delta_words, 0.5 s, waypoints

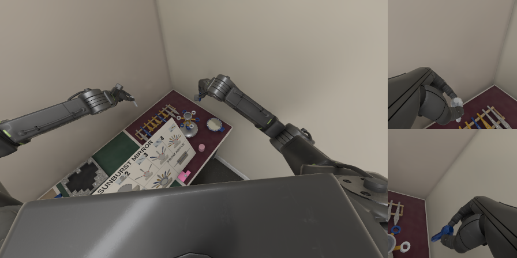R 35 470 452, -10 98 18, -25 -20 95, 7, tips 14 26 104, 14 53 105, 5 38 53, -9 36 47, -18 35 43. L -300 465 427, 44 82 37, 64 0 -77, 7, tips 13 -26 104, 13 -53 105, 5 -38 52, -9 -35 47, -18 -35 43. Base. Head -5 61. Camera 781, 0 88 48, 100 0 0

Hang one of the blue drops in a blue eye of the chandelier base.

R left 4 up 1 near 2 tipaway 0 close 7t501511497i501490497m500500501r500499500l501499501 L left 4 near 2 tipaway 0 close 7t501489496i502512496m500500500r500500500l500500500 B502497491
